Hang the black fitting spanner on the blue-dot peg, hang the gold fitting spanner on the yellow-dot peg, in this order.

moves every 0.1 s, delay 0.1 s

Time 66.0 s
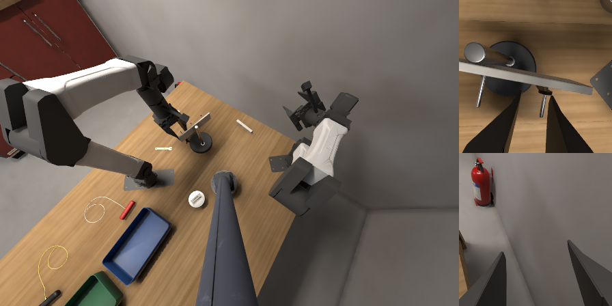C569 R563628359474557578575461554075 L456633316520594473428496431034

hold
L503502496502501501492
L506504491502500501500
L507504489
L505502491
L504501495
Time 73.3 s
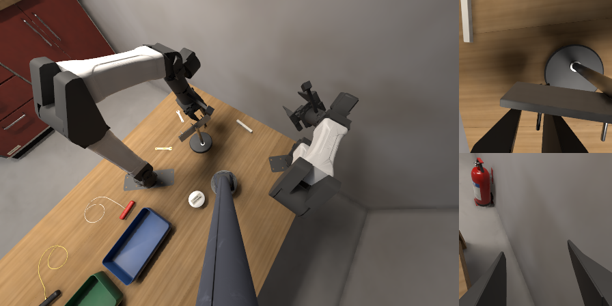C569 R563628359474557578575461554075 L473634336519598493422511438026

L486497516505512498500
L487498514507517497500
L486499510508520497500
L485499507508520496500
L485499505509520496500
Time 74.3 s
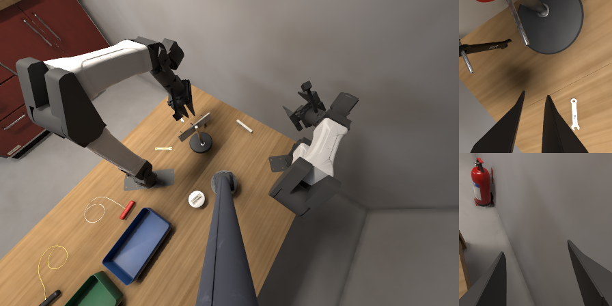C569 R563628359474557578575461554075 L459634342525597502403525492026

L482501493509520496500
L482501491509521497500
L481501489508521497500
L480502487508521497500
L479502487509520496500
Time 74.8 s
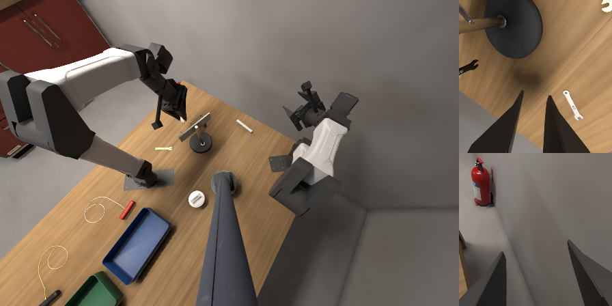C569 R563628359474557578575461554075 L450635338530595504408528527029

L480502486509520496500
L479503483508520496500
L479503481507520497500
L479504480507520497500
L479504480507521497500
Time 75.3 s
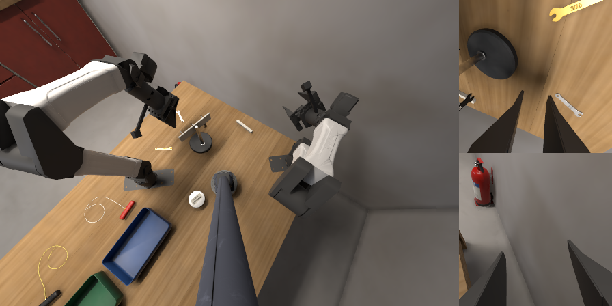C569 R563628359474557578575461554075 L441636331536593506423526558029

L480505480507521497500
L481506480507520497500
L482507480507520496500
L483507480506520496500
L485508481507521496500
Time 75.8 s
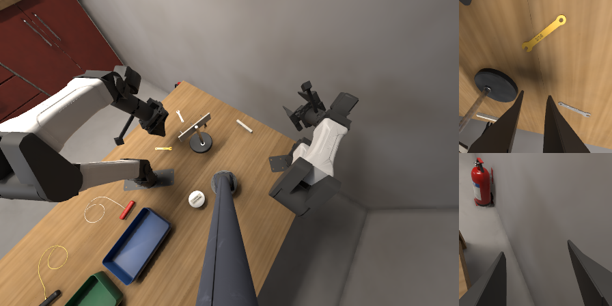C569 R563628359474557578575461554075 L431639323542591505447520583029

L487509482507520497503
L488510483507520496500
L491510485507520496500
L493512487507520496500
L496514489507520497500
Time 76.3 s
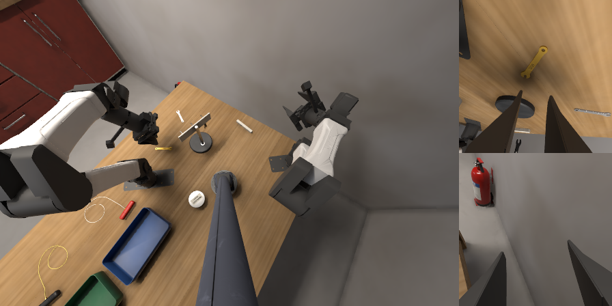C569 R563628359474557578575461554075 L425643317547589501478510597032

L499514493505517497500
L501513495503513497500
L501511497502509497500
L501508498501505498500
L501505499501503498500
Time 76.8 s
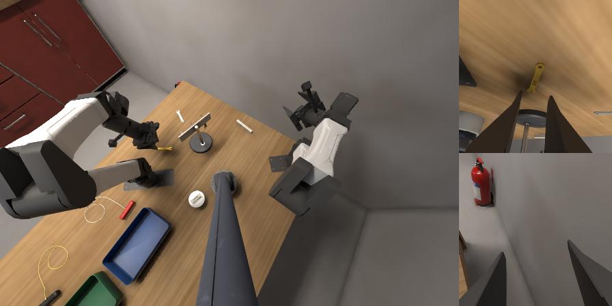C569 R563628359474557578575461554075 L424648315549587497500504600032

hold
hold
hold
L502507500501500500490
L502512499501500501500
L503517498500499501500
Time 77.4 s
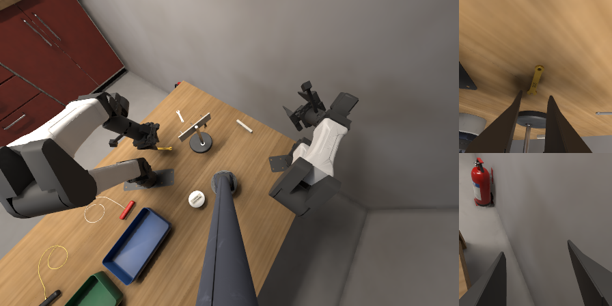C569 R563628359474557578575461554075 L424649315549587497502503600023

L503518497499499500500
L503516497
L502512497498500500500
hold
hold
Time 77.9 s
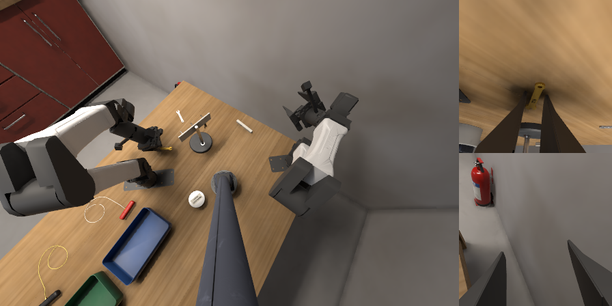C569 R563628359474557578575461554075 L425655314549587497501503600022

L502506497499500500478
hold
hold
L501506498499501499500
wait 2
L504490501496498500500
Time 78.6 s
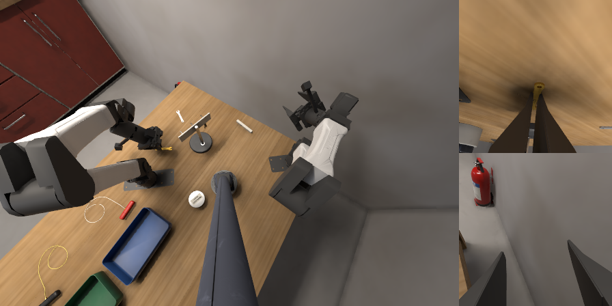C569 R563628359474557578575461554075 L425655314549587497500503600007

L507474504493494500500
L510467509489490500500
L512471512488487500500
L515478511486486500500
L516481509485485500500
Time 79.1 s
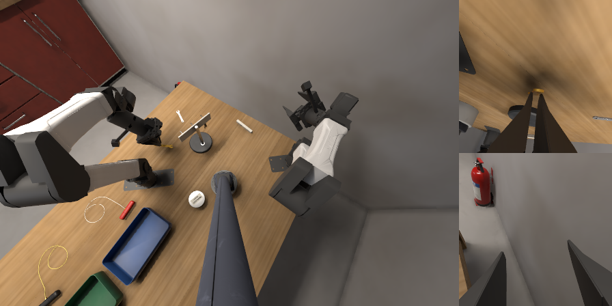C569 R563628359474557578575461554075 L428646316549587491489516598008

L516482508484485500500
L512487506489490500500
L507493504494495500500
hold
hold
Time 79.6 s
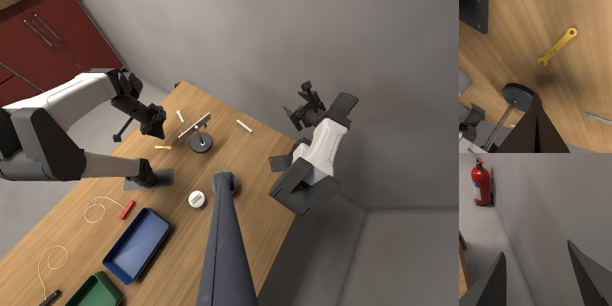C569 R563628359474557578575461554075 L433640319550585484472533590000

L500500500500500500500
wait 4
L494503498506506500511
L488507497511511500521
L483510495514514499500
L482512494515515499511
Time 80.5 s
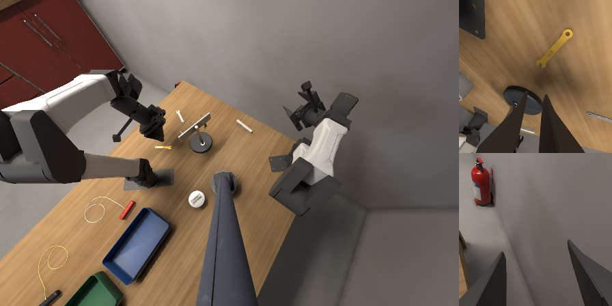C569 R563628359474557578575461554075 L431641318549586486478528593021

L483513495514515499500
L485513496514515499500
L490512498512512499500
L496510499509509499500
L499507499506506499500
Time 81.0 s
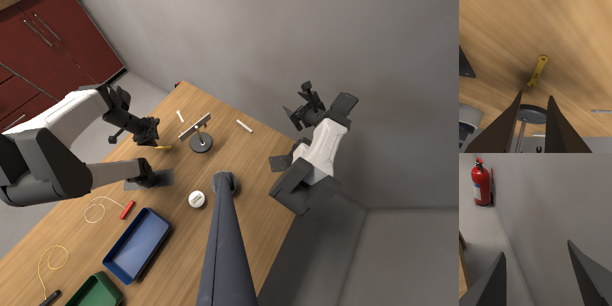C569 R563628359474557578575461554075 L425646317549587494500507600032

L500505499504504499500
hold
hold
hold
L501508499500500500490
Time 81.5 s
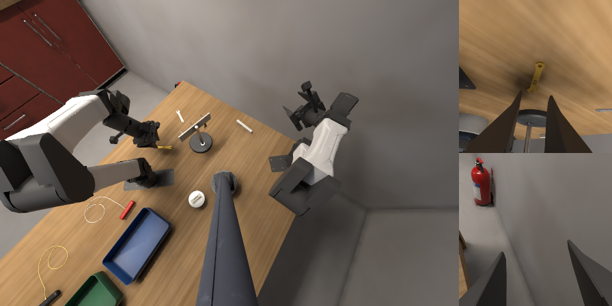C569 R563628359474557578575461554075 L424648316549587495506502600032

L502516498499500501500
L503520497498500501500
L503520497
L501516497
L500512497
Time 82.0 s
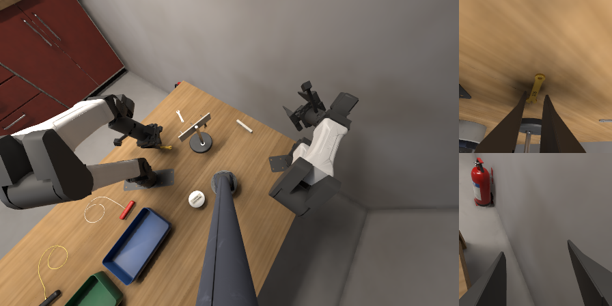C569 R563628359474557578575461554075 L425654316549587494506503600022

L500507498
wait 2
L497504498
L495502498500501500500
L494502498
L494502499
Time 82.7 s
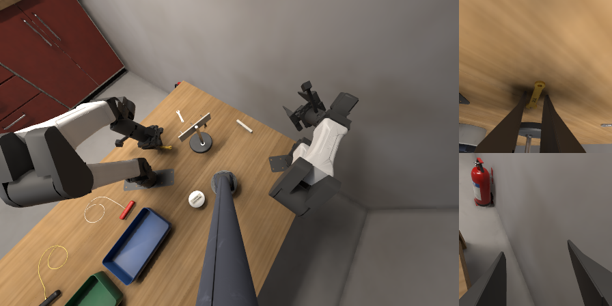C569 R563628359474557578575461554075 L425655316549587495507503600022

L495502499
hold
hold
L495502499499500503478
hold
hold
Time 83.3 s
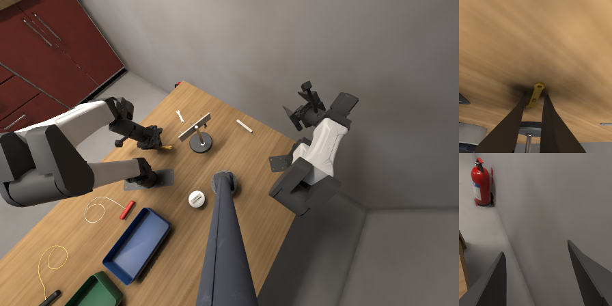C569 R563628359474557578575461554075 L424655316550586495506502600020

hold
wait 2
L500486502498498502500
L504472504495494501500
L508467507491490502500
L512474508488487502500
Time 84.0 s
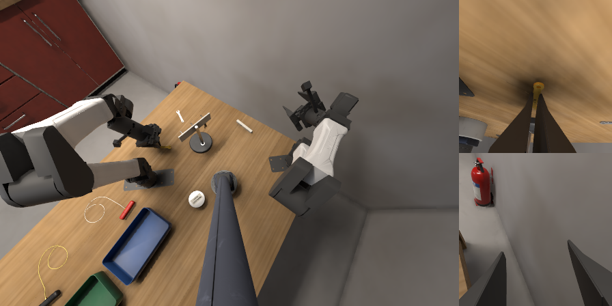C569 R563628359474557578575461554075 L425651315550586492503507600007

L516480507484485502500
L517483507483484502500
L516483507484485502500
L515484507484485502500
L515485506484484502500
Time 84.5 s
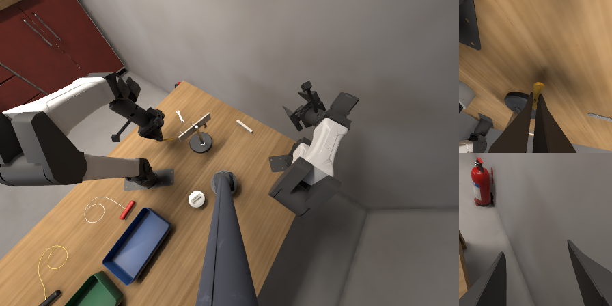C569 R563628359474557578575461554075 L431642318549586484481529594007

L516486506484484502500
L515487506485485502500
L515488506485485502500
L514488506484484502500
L514488505484484501500
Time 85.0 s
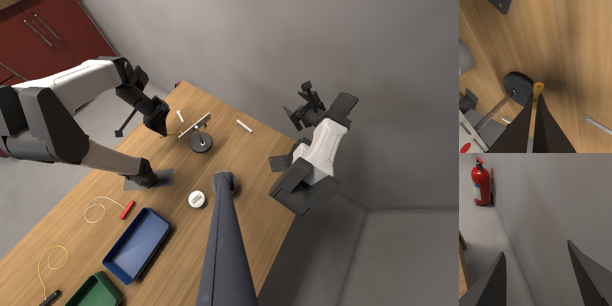C569 R563628359474557578575461554075 L437636321550583476458548577007

L514489505484484501500
L514490504484485501500
L514490504484485502500
L514490504484484502500
L513490504484484502500
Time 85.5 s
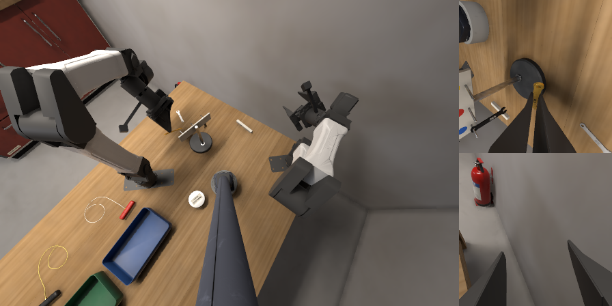C569 R563628359474557578575461554075 L442632323555578469440562550007

L512491503484483501500
L511492503483484501500
L511493502483484501500
L510494501483484502500
L509495498483484502500
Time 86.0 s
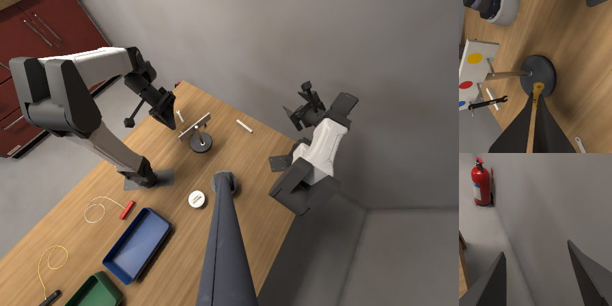C569 R563628359474557578575461554075 L447629324560571464429569517007

L509496499483484502500
L509497499482483502500
L508498499482483502500
L507498499483483501500
L507496499484484501500
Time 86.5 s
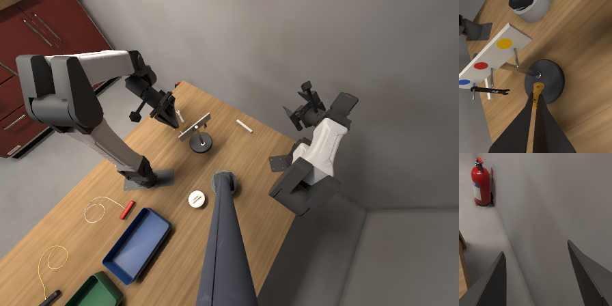C569 R563628359474557578575461554075 L451627324567565463426565482007

L507495499485484501500
L507496499485484501500
L506498498486484501500
L505498499488486501500
L504497499491489501500
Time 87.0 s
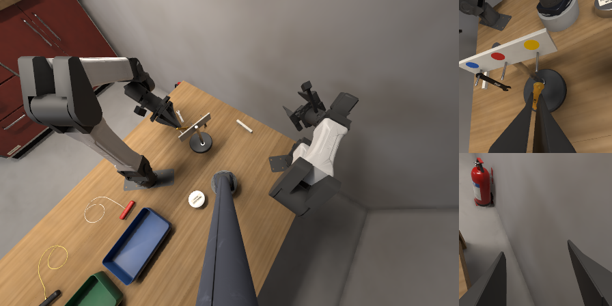C569 R563628359474557578575461554075 L454626323573558465433555450007

L502497499495492500500
L501498499497495500500
hold
hold
L504499496499500499500
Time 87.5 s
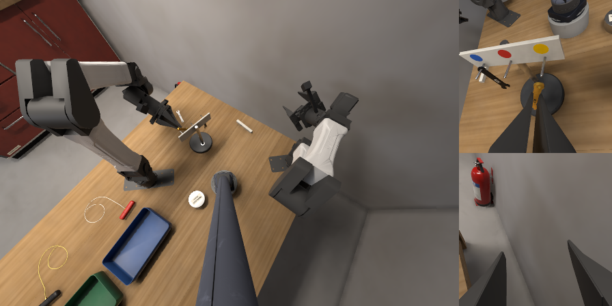C569 R563628359474557578575461554075 L454625322576556467437548438007

L506499493498502499500
L506500493498503499500
L505499495
L503499496499501498500
L503499496500501498500
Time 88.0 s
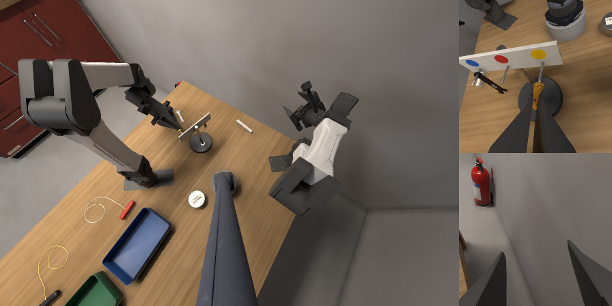C569 R563628359474557578575461554075 L456625320575556464436547440007

L504500495500502498500
L505500495500503499500
hold
hold
hold
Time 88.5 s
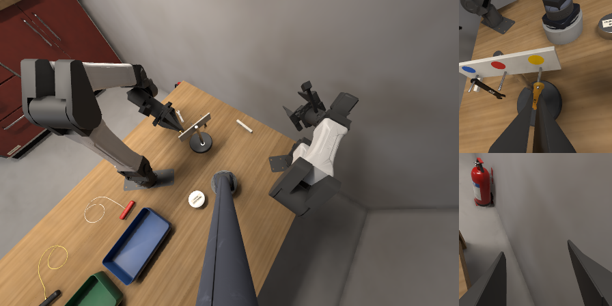C569 R563628359474557578575461554075 L457625319574555462434548442007

L503501498498501500500
L505502496497502501500
L506502495496503501500
L506503495497503501500
L505503496497503500500
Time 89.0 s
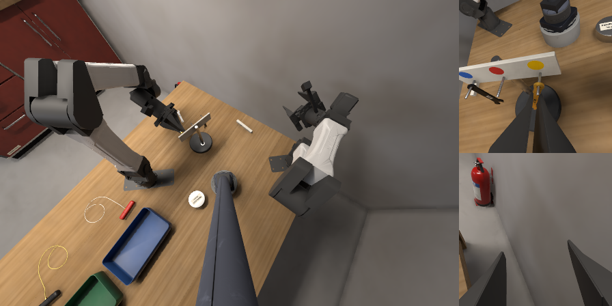C569 R563628359474557578575461554075 L458626318572555458432546443007

L504503496498503500500
L503502497
hold
hold
hold
L501502500499500500519
